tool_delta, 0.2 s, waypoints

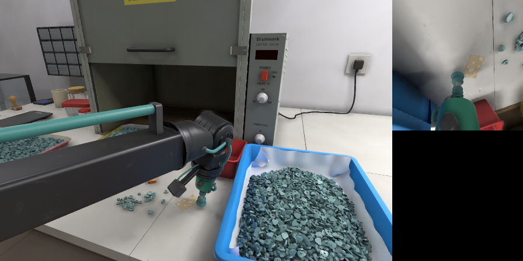R 7 360 439, -11 98 14, -88 -16 44, 40. Camera 373, -1 37 93, 100 1 0

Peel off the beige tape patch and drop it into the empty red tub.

R487510468504502501500
